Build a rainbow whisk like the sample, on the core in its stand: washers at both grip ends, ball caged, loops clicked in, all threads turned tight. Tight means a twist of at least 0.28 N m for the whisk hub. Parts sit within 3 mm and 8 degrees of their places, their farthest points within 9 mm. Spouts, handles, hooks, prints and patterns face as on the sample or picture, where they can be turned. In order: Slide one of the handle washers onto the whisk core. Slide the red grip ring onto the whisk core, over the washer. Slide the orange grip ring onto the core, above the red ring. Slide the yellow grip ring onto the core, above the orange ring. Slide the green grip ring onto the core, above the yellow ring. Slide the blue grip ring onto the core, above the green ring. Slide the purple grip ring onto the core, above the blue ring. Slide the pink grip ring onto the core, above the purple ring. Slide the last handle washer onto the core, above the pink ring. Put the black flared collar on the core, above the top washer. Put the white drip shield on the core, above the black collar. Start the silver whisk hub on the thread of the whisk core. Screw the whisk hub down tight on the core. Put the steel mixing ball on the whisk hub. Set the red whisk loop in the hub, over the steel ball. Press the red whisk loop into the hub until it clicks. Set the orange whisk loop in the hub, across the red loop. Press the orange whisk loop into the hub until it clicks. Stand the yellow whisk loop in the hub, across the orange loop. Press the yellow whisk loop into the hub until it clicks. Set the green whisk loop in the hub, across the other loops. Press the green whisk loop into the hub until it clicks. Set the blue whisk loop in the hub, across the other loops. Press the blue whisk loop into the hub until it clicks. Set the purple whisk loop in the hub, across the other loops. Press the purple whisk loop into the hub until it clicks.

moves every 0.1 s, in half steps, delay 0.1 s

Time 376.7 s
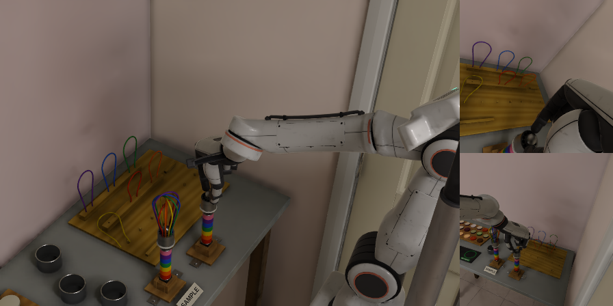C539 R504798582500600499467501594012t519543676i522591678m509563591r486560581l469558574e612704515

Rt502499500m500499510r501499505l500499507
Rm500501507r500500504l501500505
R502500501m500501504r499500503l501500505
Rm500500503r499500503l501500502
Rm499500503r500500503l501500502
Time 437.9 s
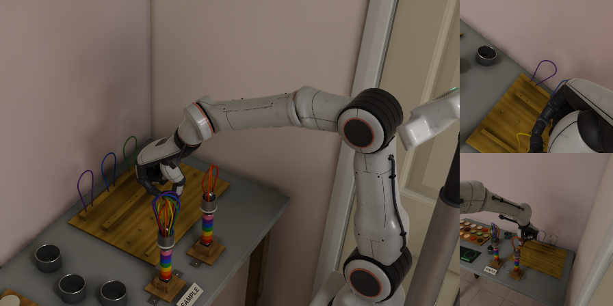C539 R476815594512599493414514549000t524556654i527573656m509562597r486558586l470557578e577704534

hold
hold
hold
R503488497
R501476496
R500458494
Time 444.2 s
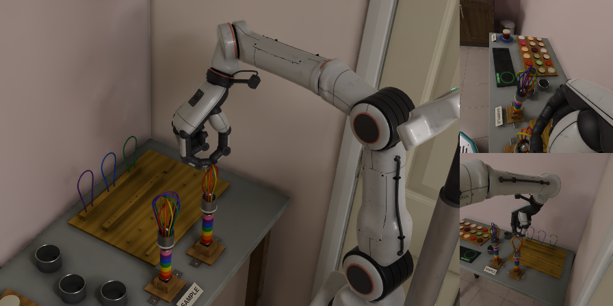C539 R504777583528595485411520459000t524556655i527573657m509562597r486558586l470557578e583703535

Rt500497500i499504500m500500501
Rt500492500i498510500m500500503r500500503l500500502
Ri498510500
Rt500496500m500500503l500500502
Ri500503500m500500503r500500503l500500502
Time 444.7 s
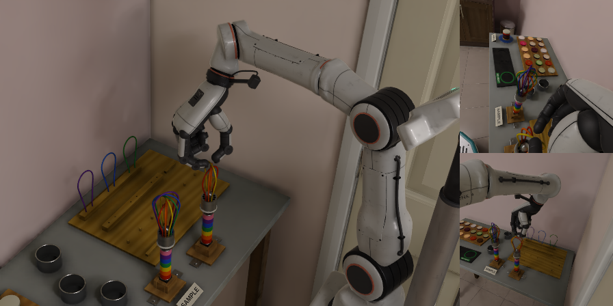C539 R504777583528595485411520459002t524549655i525583657m509562599r486558589l469556580e583703535

Ri500501500m500500503l500500502
Rm500500503r500500503l500500502
Rm500500503r500499502l501500502
Rm500500503r500499502
Rl501499502
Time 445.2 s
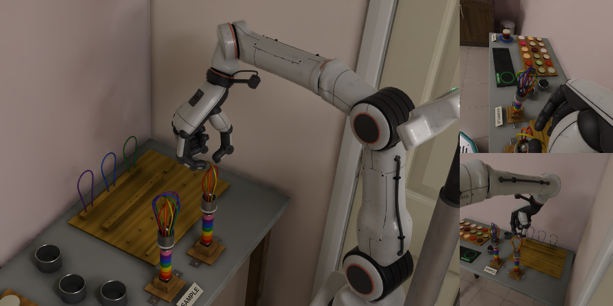C539 R504777583528595485411520459005t524548655i525586657m509561605r486557593l470556583e583703535

hold
R503496500500500503500
R503492500503500505500
R504482498507498514500
R505472497510498522500
R507466495513498527500
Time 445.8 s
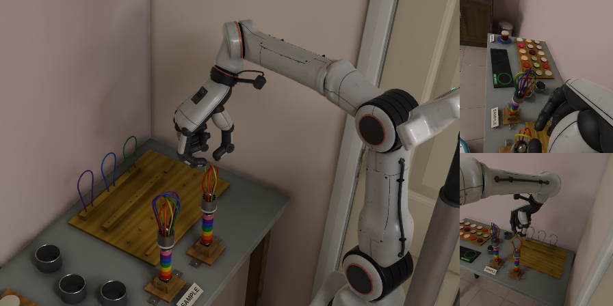C539 R504775583521597488410514459005t524548655i525586657m509561605r486557594l470555585e585703532

R508466497515498529500
R507472498513498524500
R504480498510500516500
R503490500505500510500
hold
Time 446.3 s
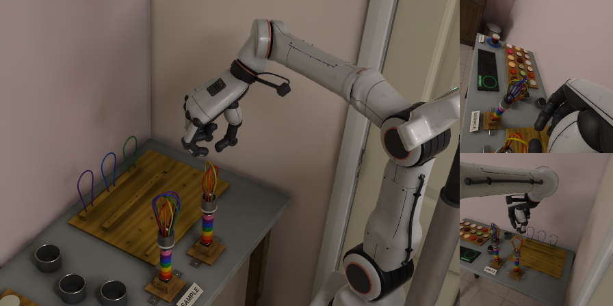C539 R504768583500600499409500459005t524548655i525586657m509561605r486557594l470555585e595702521

hold
hold
R501498498t500499502i499502503
Rt501489512i497515514
Rt500470521i496538521
Rt500453519i496552515
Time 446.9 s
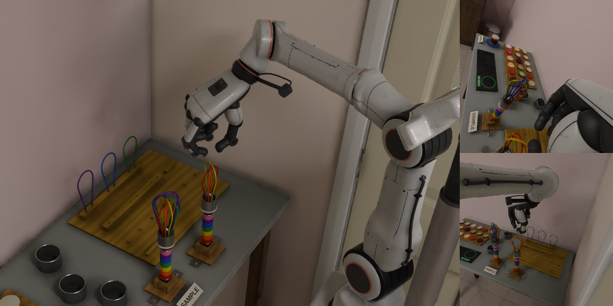C539 R504768583499600499409499459010t524545659i524591663m509562606r486557594l470555585e596702520

Rt500455509i500543504
Rt498468500
Ri501508498
Rt498492498
hold
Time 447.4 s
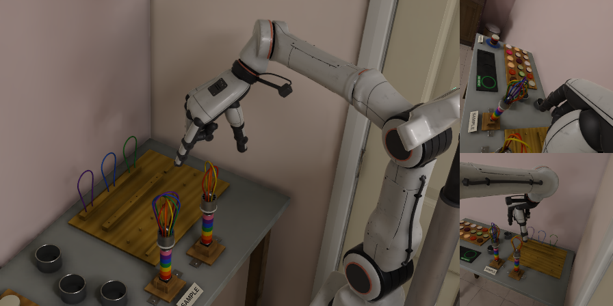C539 R504768583499600499409499459095t522488676i522647677m509562606r486557594l470555585e596702520

hold
Rt500510502i500495502
R500500500t500516502i500489502
R500500500501500498500t500515501i500489502
Rt500510500i500491500
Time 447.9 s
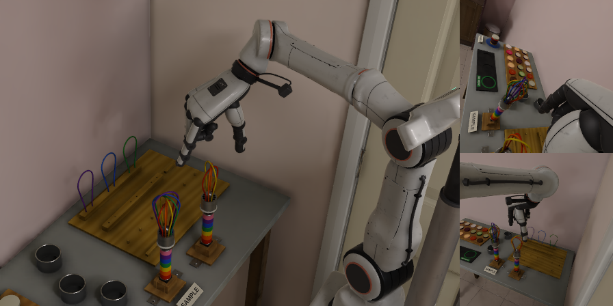C539 R504768583500600499409499459081t522497677i522637679m509562606r486557594l470555585e596702521

Rt500509499i500497498
R500498500t499511500
R498498499t500511500i500495499
R498500499500500497500t500511500i500490500
Rt500509500i500489500
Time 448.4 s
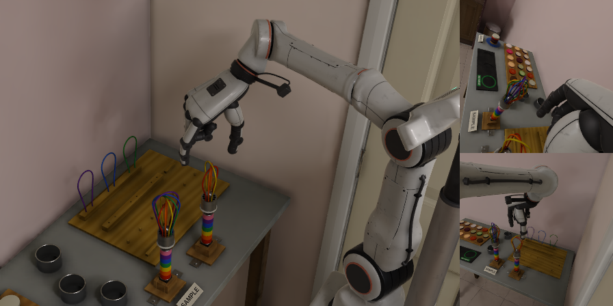C539 R503768583500600500409500459060t522513677i522628678m509562606r486557594l470555585e596702521

R498500499501500498500t500509500i500490500
R500500497501500498500t500509500i500490500
R500500497503500497500t500508500i500489500
R498500499t500508500i500488500
R498498499500500497500t500509500i500488500
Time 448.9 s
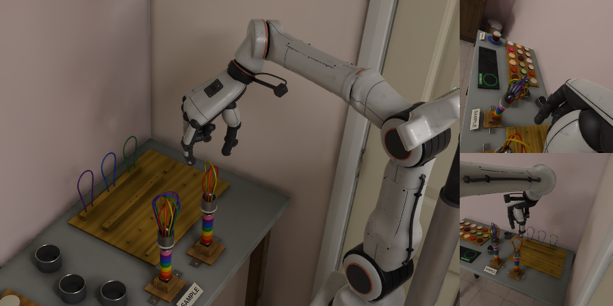C539 R503768582503600501409503459038t522527677i522610678m509562606r486557594l470555585e595702521

R498498499501500496500t500509500i500487500
R498500499t500510500i500487500
R497500497503500497500t500511500i500486500
R497500497501500496500t500511500i501487500
R496500499501500496500t499510500i500493500
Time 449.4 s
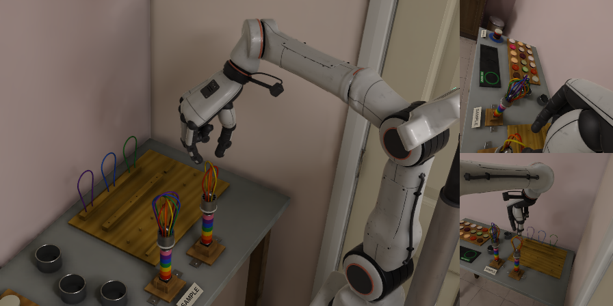C539 R502768582507600503409507459012t522542677i522590679m509562606r486557594l470555585e595702522

R496500499503500497500t499504500i500496500
R497500497504500495500t500501499i500497499
R498498496502500494500t500501499i500499499
R497500497501500496500t500501500
R497500497503500497500
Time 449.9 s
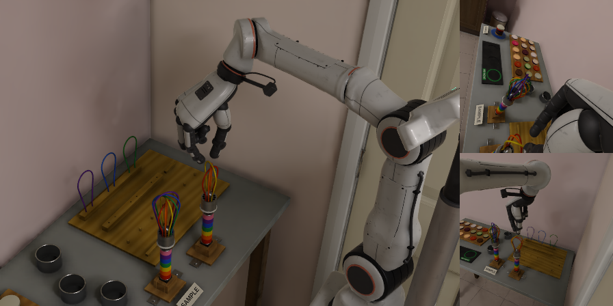C539 R501768581511599504410512459002t521549676i522583678m509562606r486557594l470555585e594702523

R497500497504500495500
R497498497502500494500
R497500497501500496500
R498500499501500496500
R498500499
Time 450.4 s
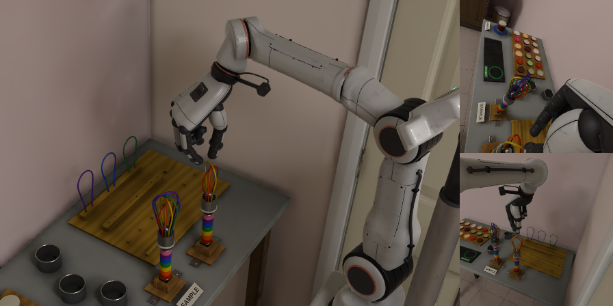C539 R500769581516599507410517459002t521549677i522583678m509562606r486557594l470555585e593702524

R497500497501500498500
R498500499503500497500
R498500499
R498500499500500497500
R498498499500500497500
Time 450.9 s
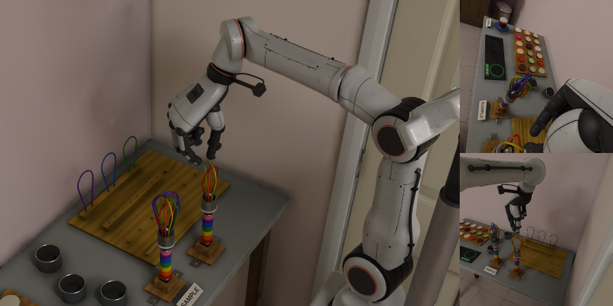C539 R499769581518598508411520460002t521549677i522583678m509562606r486557594l470555585e592702525

R498498499503500497500
hold
R501500498501500498500
R500500500
R498500499
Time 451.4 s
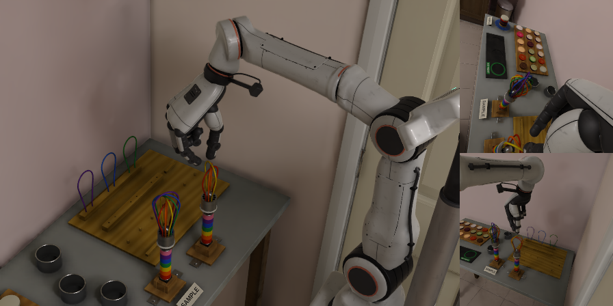C539 R499769580521597509411523460002t521549677i522583678m509562606r486557594l470555585e591702525

hold
R501498498501500498500
hold
hold
R500500500
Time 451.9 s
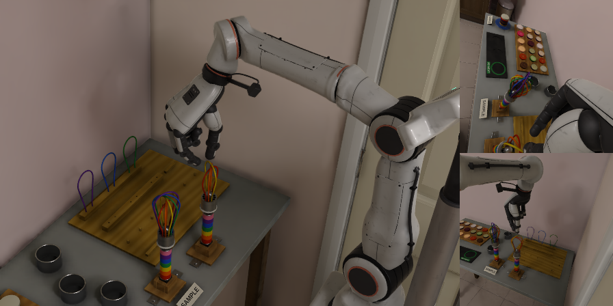C539 R499769580521597510411523460002t521549677i522583678m509562606r486557594l470555585e591702525

hold
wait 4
R504500501
hold
hold
hold
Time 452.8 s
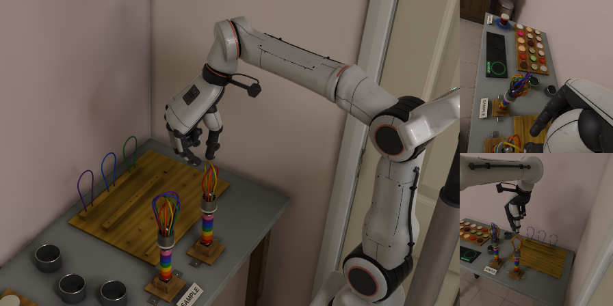C539 R499769580521597509411523460002t521549677i522583678m509562606r486557594l470555585e591702525

R500508500
R500518500
R501524498
R503520500
R503516500
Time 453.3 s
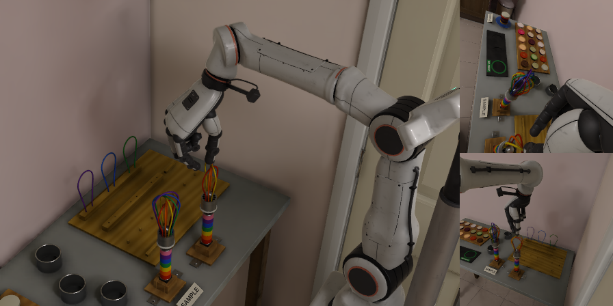C539 R499773580522597509411524460002t521549677i522583678m509562606r486557594l470555585e591702525

R502516501
R502518501t501501500
hold
Rt502503500
hold
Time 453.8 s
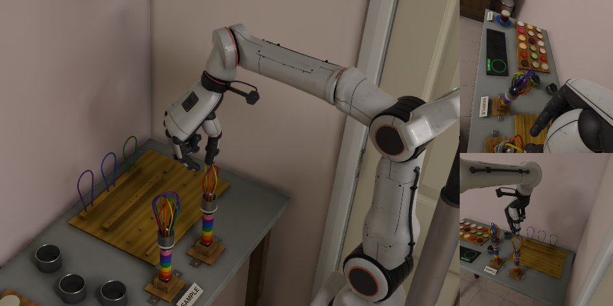C539 R499773580522597510411524461003t520548677i522583678m509562606r486557594l470555585e591702525

R504516501
R504508501496498505500t503503499
R506498502494498510500
R509480505489500519500
R508462506489502525500t501501500
R503462515490504523500t499499500
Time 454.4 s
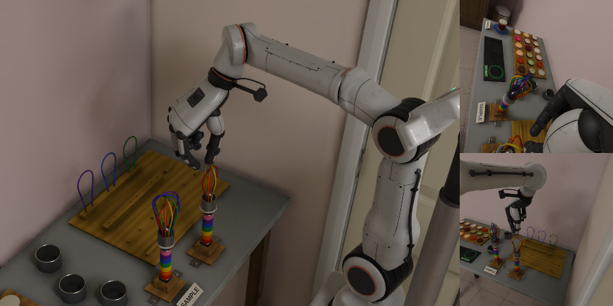C539 R499771581513599505410514459000t523551676i522583678m509562606r486557594l470555585e592702524

R491480526492510519500t499499501
R473508550494518513500
R459528573496526507500t499499500
R451544582499530502500
R450548583502530501500
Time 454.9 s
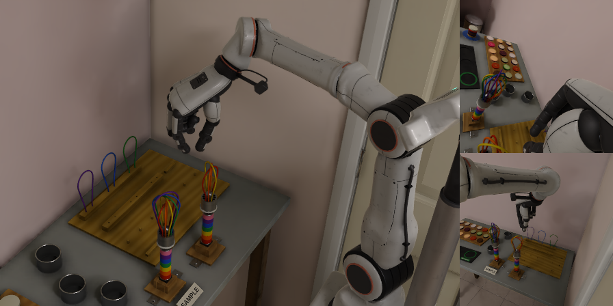C539 R492771593500600498404500473001t522550677i522583678m509562606r486557594l470555585e590702528

R450550581503530503500
R450548581503530503500
R451548579503530503500
R450550581504530501500
R451548579504530501500
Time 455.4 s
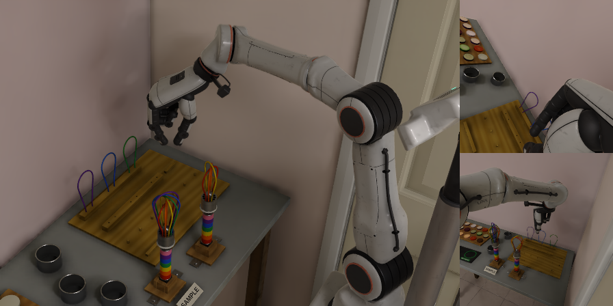C539 R478784615500600497400500501002t521550676i522583678m509562606r486557594l470555585e578706542

R450548581504530501500
R451548579505530504500
R449548578505530504500
R450548581504530501500
R451548579504530501500
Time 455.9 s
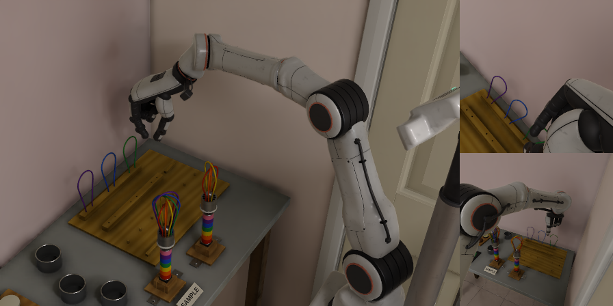C539 R464798637500600497404501528002t521550676i522583678m509562606r486557594l470555585e566714556

R452546575504530501500
R456540567506526502500
R466528550506518502500
R478518531503512503500
R488506514503508503500
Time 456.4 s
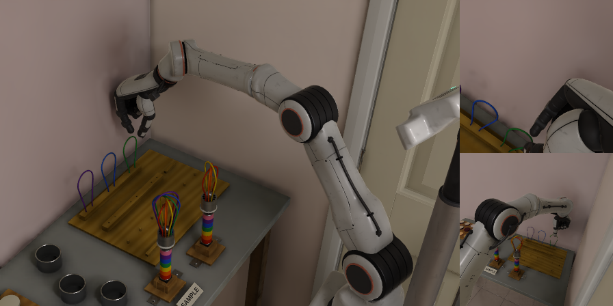C539 R453808654500600498413501549002t521550676i522583678m509562606r486557594l470555585e554726568

R497500503
hold
hold
hold
hold
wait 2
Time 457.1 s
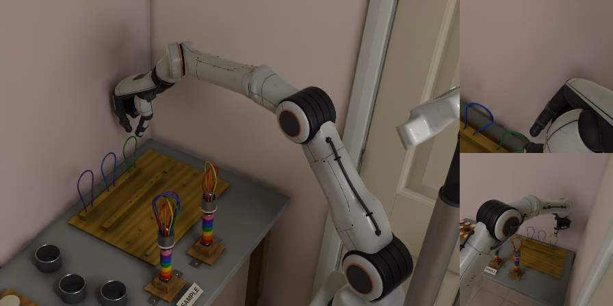C539 R452809655499600499414500551002t521550676i522583678m509562606r486557594l470555585e553728568

R500498497
hold
R501498498
hold
R498500496
R491502492
R488508490
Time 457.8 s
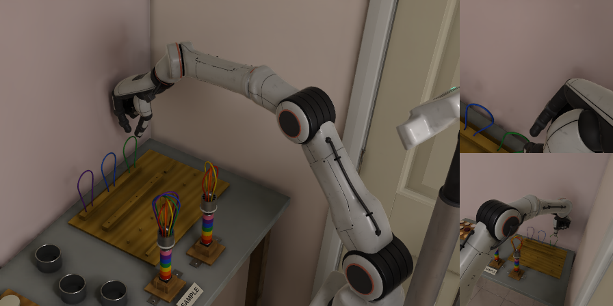C539 R451809655499600499414500551002t521550676i522583678m509562606r486557594l470555585e552728568

R491512492501498498500
R495516493
R498514496
R501510498t500504500i500497500
hold
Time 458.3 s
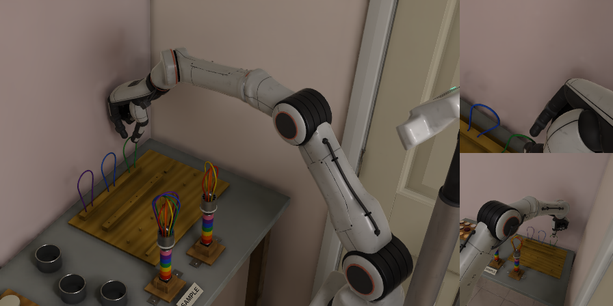C539 R449813653500600500414500550002t521550676i522583678m509562606r486557594l470555585e551729568

R501500498t500504500i500496500
Rt500504500i501496500
hold
Rt500503500i501496500
Rt500499500i499500500
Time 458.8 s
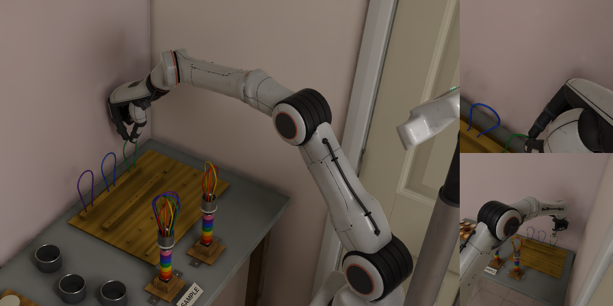C539 R449814654500600500414500550000t522555677i523578678m509562606r486557594l470555585e551729568

R501492498t500503499i500497499m500500498r500500498l500500499
R501482498t500504498i500496498m500499495r500500496l501500496
R501466498t500505499r500500496
R504450498m500500495r500500496l501501496
R513432488500492500500m500500495r500500496l500501496
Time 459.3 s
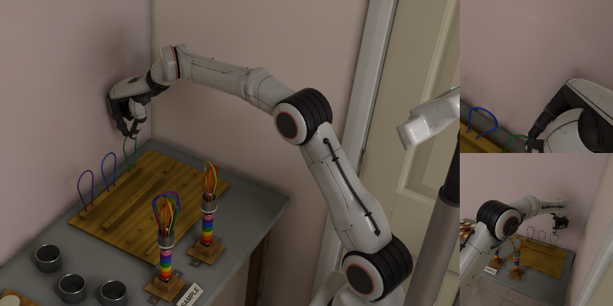C539 R449809653500600500414500550000t521556676i523577678m509561601r486557590l470555581e551728568

R531418473499482502500r500501496
R545412460500472503500m500501496l500501497
R556416450500466500500r499502498l500501498
R560422446500462500500
R561426444497462500500
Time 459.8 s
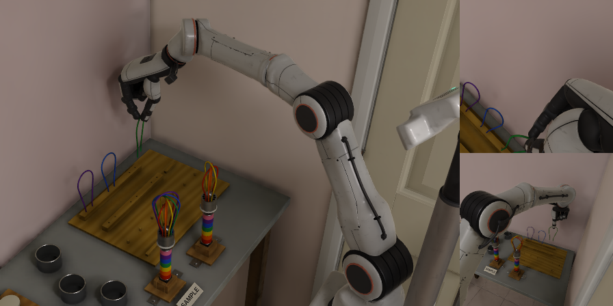C539 R459788645498600501405498530000t521556677i523577678m509562595r486558585l470557576e560719562

R564428444497462500500
R561430444496462499500
R559432443496462499500
R559432440496460499500
R559434440496460499500
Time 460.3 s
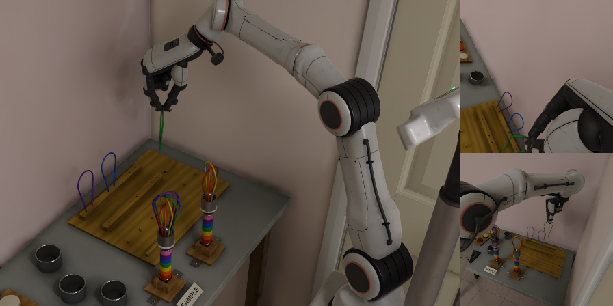C539 R475769630496600501400497495000t521556677i523577678m509563595r486559585l469558576e571711554

R558436439496462499500
R556438437496462499500
R556438435496462499500
R553442435497462497500
R551446431497460497500
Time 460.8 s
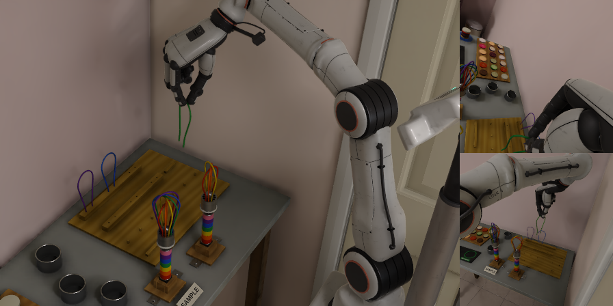C539 R489752613495600500408495460000t521556677i523577678m509563595r486559585l469558576e577707548

R548452428494462498500
R547456424494462498500
R542464420494462498500
R533476418495464496500
R524490429495470496500
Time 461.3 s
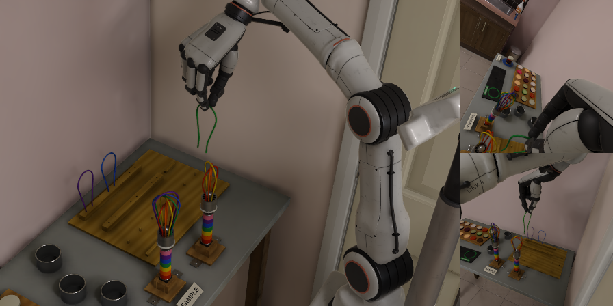C539 R501741593495600497427494431000t521556677i523577678m509563595r486559585l469558576e582705541

R513498445496478499500
R506502468496488499500
R502502486
hold
hold
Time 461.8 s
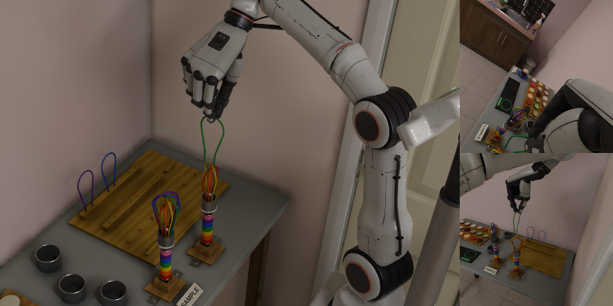C539 R504740583496600496438494422000t521556677i523577678m509563595r486559585l469558576e584703536

R503500500498500499500
Rt501504498m500500499r500501499
hold
R501500498501500498500
R501500498504502498500
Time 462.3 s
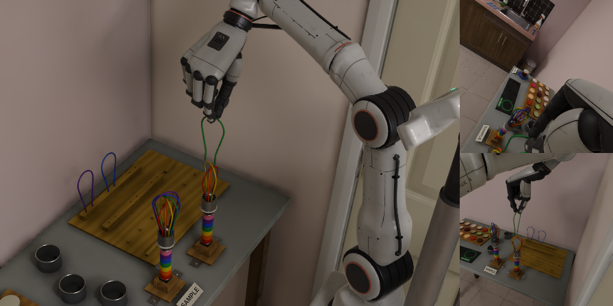C539 R504740583497600495438494422000t521556676i523577678m509563594r486559584l469557576e584704536

R500500497505502497500
R500498494510502495500
R500500494511502493500
R501500496508502497500
R503500497504502498500
